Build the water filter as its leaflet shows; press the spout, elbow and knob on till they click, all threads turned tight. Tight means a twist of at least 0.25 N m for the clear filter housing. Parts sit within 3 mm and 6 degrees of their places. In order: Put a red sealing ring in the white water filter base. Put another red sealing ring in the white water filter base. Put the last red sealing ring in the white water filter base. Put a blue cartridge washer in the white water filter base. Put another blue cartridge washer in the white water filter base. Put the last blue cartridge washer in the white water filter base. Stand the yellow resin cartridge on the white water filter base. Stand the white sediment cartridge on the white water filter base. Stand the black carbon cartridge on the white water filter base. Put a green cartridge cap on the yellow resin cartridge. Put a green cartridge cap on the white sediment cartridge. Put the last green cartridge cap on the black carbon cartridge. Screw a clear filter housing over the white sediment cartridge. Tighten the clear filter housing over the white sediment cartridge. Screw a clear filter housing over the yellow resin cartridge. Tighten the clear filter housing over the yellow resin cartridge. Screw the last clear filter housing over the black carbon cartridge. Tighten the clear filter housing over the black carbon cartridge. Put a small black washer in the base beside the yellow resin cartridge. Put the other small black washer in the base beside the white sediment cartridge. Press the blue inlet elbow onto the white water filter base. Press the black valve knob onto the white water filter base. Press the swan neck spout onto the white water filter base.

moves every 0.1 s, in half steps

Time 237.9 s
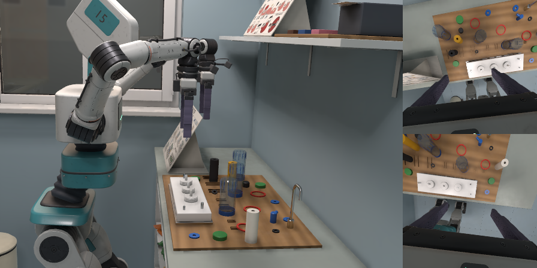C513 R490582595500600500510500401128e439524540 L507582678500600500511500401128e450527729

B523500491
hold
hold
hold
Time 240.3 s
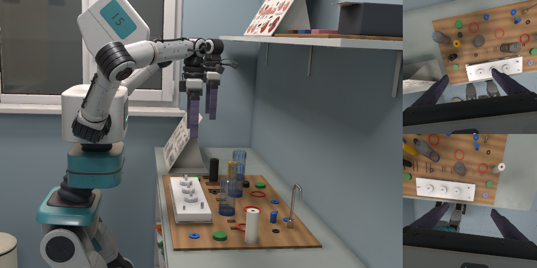C513 R494581594502600501509500400128e442524539 L510582677500600500510500400128e457527729

R532496482506500484500e482506484
R542496476506498480500e476506480
R548494470506498476500e476512476
R556490462506498470500e472518470
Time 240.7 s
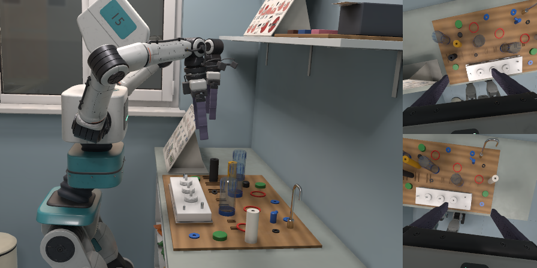C513 R503580589516598505511504401128e438526534 L510582677500600500510500400128e457527729

R564486456506496466500e468524466
R568482450506494462500e468528464
R572480446504492460500e466534462
R574476442502490456500e466542460
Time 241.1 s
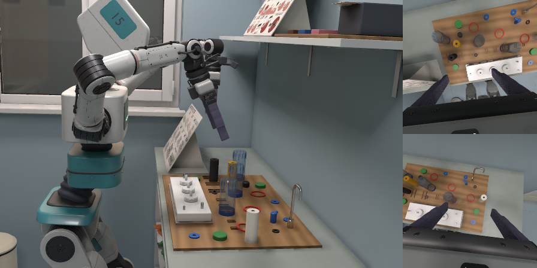C513 R516577579539591510515505401128e431533526 L510582677500600500510500400128e457527729

R574470440498488452500e466552458
R572464442496486448500e468558460
R570462448494484444500e470564462
R566458456490482442500e476572464
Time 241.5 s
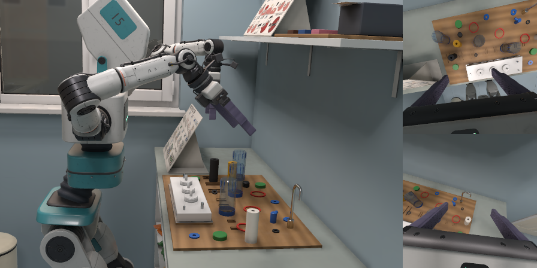C513 R534569565573567516527493404128e424546517 L510582677500600500510500400128e457527729

R562452468486480440500e486580468
R556448486482478438500e496584474
R546444504478476436500e504586480
R536440520476478434500e510582486
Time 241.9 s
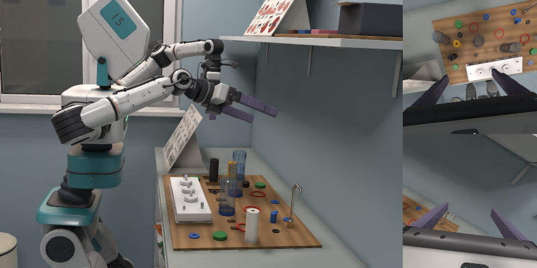C513 R547558561592530524534465413128e422564511 L510582677500600500510500400128e457527729

R524440534474482436500e522574494
R514442540472484440500e524566498
R506450538472486446500e522554500
R502460534472490450500e520542502
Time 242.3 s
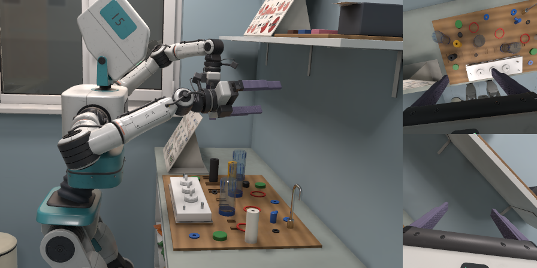C513 R550546569594493535522434428128e426578511 L510582677500600500510500400128e457527729

R496470530470492454500e514532504
R494480528466494456500e510530502
R496492526462494458500e516528506
R496504530456494458500
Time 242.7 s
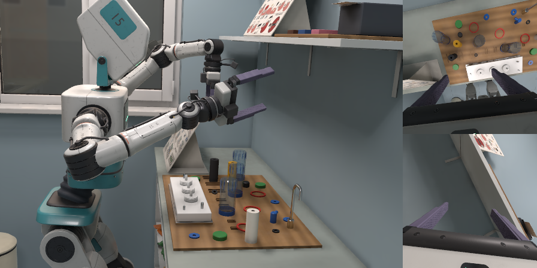C513 R549541576585473545499414449128e430584512 L510582677500600500510500400128e457527729

R496516538448494452500e520532508
R496528554438492444500e534538514
R496540574434488442500e546540520
R494544586436486442500e558530526
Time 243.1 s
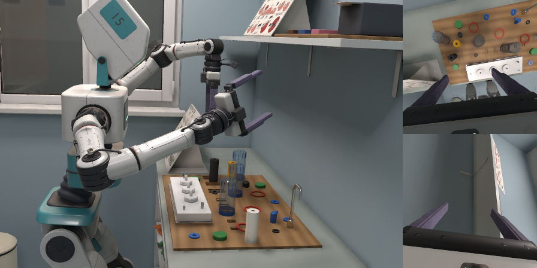C513 R548547588568466565463408490128e437592515 L510582677500600500510500400128e457527729

R493550596438484442500e558518526
R487556602438480442500e560508528
R481566604438478444500e560500530
R477576602438474444500e560490532
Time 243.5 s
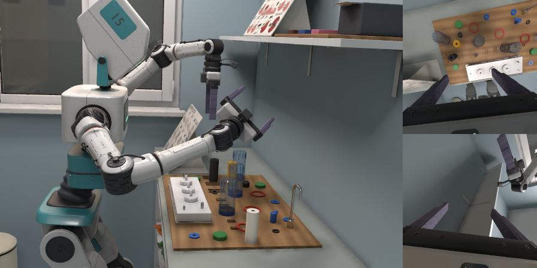C513 R545560611543478587426437521128e451595521 L510582677500600500510500400128e457527728

R473584596438470442500e560480534
R472592586436468442500e558474536
R472596570436466444500e554466536
R474598550438464446500e548458534
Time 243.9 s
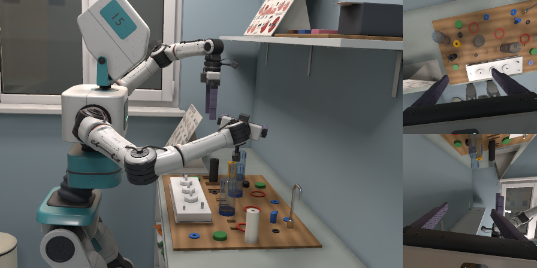C513 R539580630517511598402487518128e464590529 L510582677500600500510500400128e457527728

R478598530440462450500e546454536
R484594508440460454500e540452536
R490586488440460458500e536446534
R498574468440462460500e532442536
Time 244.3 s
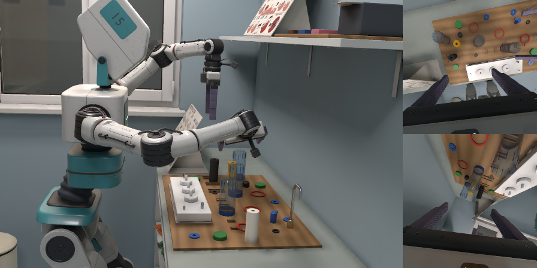C513 R536601633499552586404525484128e473579537 L510582677500600500510500400128e457527729

R504562452442464466500e522442532
R510548438444466470500e520446532
R514534428444468474500e516446532
R516520422448470480500e510444530
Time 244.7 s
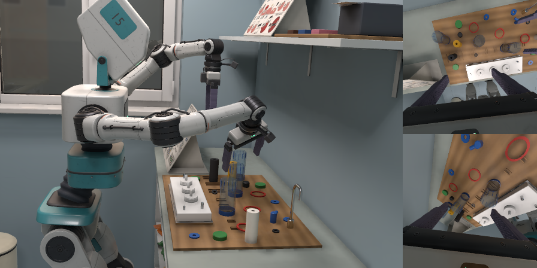C513 R537611621496581559419532451128e477567544 L510582677500600500510500400128e457527728

R516506418452474484500e506446528
R516494418454478486500e502452524
R514486420458482490500e500458522
R514480426462486492500e498462520
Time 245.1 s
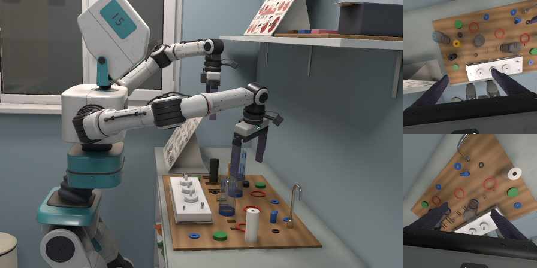C513 R541611601498598522435515425128e478556549 L510582677500600500510500400128e457527729

R512474432466488494500e498466518
R508472442470490496500e496470516
R506474450476494496500e496474512
R504478460480496498500e496480510
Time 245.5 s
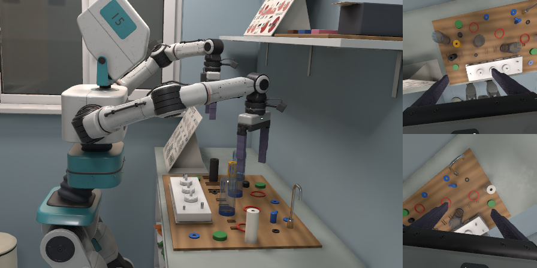C513 R543605587501600499442500419128e477549552 L510582677500600500510500400128e457527729

R502482468484496498500e498484508
R502488480490496498500
R500492490
R500498496498500500500
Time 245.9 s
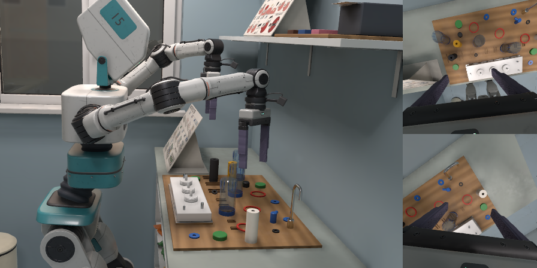C513 R543602582502600491444494418128e476547553 L510582677500600500510500400128e457527729

R500500500
hold
hold
hold
L502500500500500498500
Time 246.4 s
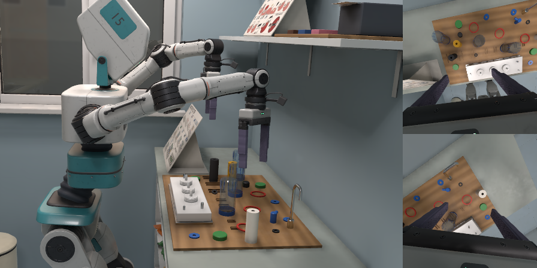C513 R543602582502600491443493418128e476547554 L510582677500600500510500400128e457527729

L506500502502502496500
L512500504504504492500
L518500504504506488500
L524498506506508484500
